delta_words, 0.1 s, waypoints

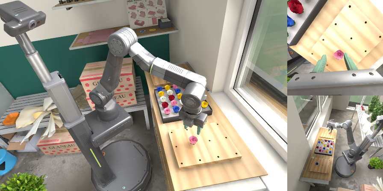R 154 626 501, 7 99 10, 79 0 -61, 52. Base. Camera 751, -8 62 78, 99 12 0

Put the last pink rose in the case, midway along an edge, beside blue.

R right 4 down 17 near 18 tipaway 0 B500500500
